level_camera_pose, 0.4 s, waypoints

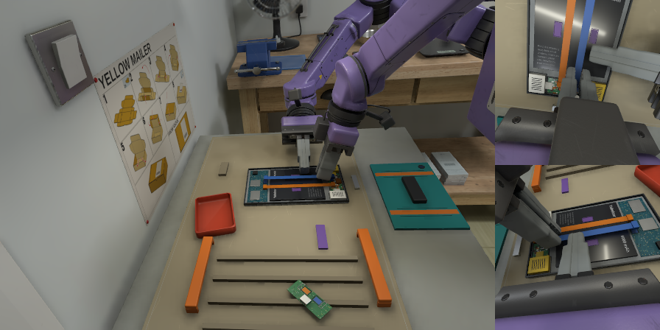R 84 410 600, -8 44 -89, -100 -1 8, 0. L 121 408 572, -26 96 2, 8 0 100, 9. Base. Camera 449, -6 55 83, 99 10 0
R521602400492544411400499508000 L530602393474596502508500600009 B500500500

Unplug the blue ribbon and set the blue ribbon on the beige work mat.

R521603400493545411400500508000 L530599393474597502508500600000
